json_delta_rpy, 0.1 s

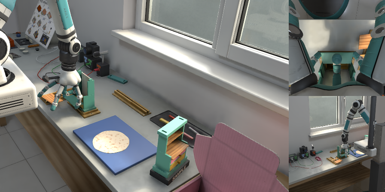R 366 170 833, -11 0 -99, 78 62 -8, 117, tips 0 -120 127, 111 -36 130, 36 45 147, 13 -17 94, -53 -20 147. Base. Camera -51 -873 1461, 56 68 -47, 80 -60 7

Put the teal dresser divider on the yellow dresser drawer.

{"arm": {"position": {"x": 1.1, "y": -0.2, "z": 0.0}, "grip": 0.64}}
